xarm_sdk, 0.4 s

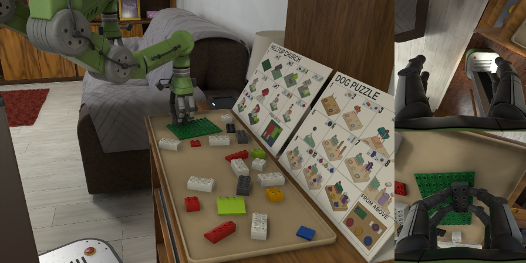R 486 -37 45, 0 0 -100, 16 99 0, 25, tips 18 -21 146, 18 21 146, -18 21 146, -18 -21 146. L 392 321 189, 0 0 -100, 0 -100 0, 126, tips 18 74 147, 18 -74 147, -18 -74 147, -18 74 147. Base. Camera -147 -1058 523, 52 75 -41, 83 -56 0
right.set_servo_cartesian([485.8, -36.9, 45.4, 180.0, 0.1, 170.7])
right.set_gripper_position(171)
right.move_thumb(18.4, -20.8, 146.0)
right.move_index(18.4, 20.6, 145.9)
right.move_middle(-18.4, 20.8, 145.9)
right.move_ring(-18.4, -20.6, 146.0)
left.set_servo_cartesian([392.5, 321.1, 189.4, -180.0, 0.0, -0.1])
left.set_gripper_position(850)
left.move_thumb(18.4, 74.0, 146.6)
left.move_index(18.4, -74.1, 146.5)
left.move_middle(-18.4, -74.1, 146.5)
left.move_ring(-18.4, 74.1, 146.5)
base.move(0.0, 0.0, 0.0)

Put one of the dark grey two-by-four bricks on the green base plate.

right.set_servo_cartesian([485.4, -37.0, 38.3, 180.5, -0.2, 170.7])
right.set_gripper_position(72)
right.move_thumb(18.4, -1.7, 138.0)
right.move_index(18.4, -7.4, 133.9)
right.move_middle(-18.4, -7.2, 133.9)
right.move_ring(-18.4, 7.4, 133.1)
left.set_servo_cartesian([392.6, 321.3, 189.3, -179.9, 0.0, -0.1])
